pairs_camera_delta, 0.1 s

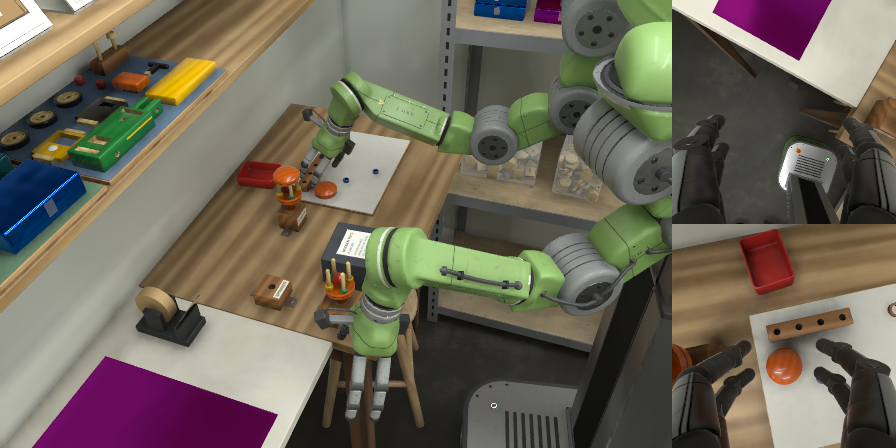R -40 -135 1510, -29 54 79, 54 -59 61, 72, tips 18 -44 147, 18 44 147, -18 44 147, -18 -44 147. L 34 232 982, -19 75 64, -8 -66 75, 126, tips 18 74 147, 18 -74 147, -18 -74 147, -18 74 147. Base. Camera 979, -7 -74 -66

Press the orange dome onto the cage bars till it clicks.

R: position x=+0 y=+0 z=-1 rotation rx=+0.0 ry=-0.1 rz=+0.0 grip=+1 thumb thumb_x=+0 thumb_y=+0 thumb_z=+0 index index_x=+0 index_y=+0 index_z=+0 middle middle_x=+0 middle_y=+1 middle_z=+0 ring ring_x=+0 ring_y=+0 ring_z=+0 | L: position x=+0 y=+0 z=+0 | base forward=+0 left=+0 turn_left=+0.0
